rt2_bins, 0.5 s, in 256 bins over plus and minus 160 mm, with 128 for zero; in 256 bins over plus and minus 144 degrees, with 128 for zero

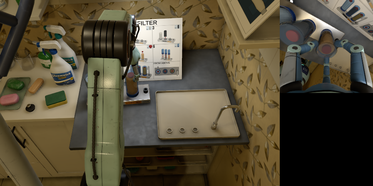R 491 160 157, 0 0 -100, 39 -92 0, 53, tips 0 -34 146, 30 17 146, -30 18 146. Base. Camera -166 -179 910, 58 27 -77, 37 -93 -4

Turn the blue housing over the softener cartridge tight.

0 128 128 128 128 128 115 186 128 128 128 128 130 128 127 127 128 128 128 128
